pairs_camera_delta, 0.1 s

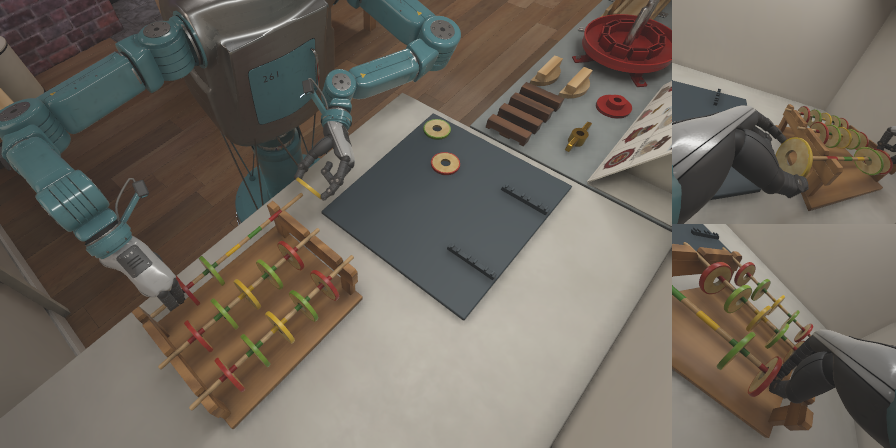R -276 124 709, 7 56 82, 71 55 -43, 0, tips 16 36 125, 17 54 126, 6 45 67. L -45 -79 828, -62 79 0, -71 -55 43, 40, tips 15 -8 125, 15 -83 125, 7 -43 67. Base. Camera 742, -7 -56 -83

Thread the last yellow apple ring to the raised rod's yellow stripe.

R: position x=+0 y=+0 z=+0 grip=+1 thumb thumb_x=+0 thumb_y=+7 thumb_z=-2 index index_x=+1 index_y=-6 index_z=-2 middle middle_x=+0 middle_y=+0 middle_z=+0 | L: position x=+0 y=+0 z=+0 grip=-15 thumb thumb_x=+0 thumb_y=-5 thumb_z=+0 index index_x=+1 index_y=+5 index_z=+0 middle middle_x=+0 middle_y=+0 middle_z=+0 | base forward=+0 left=+0 turn_left=+0.0
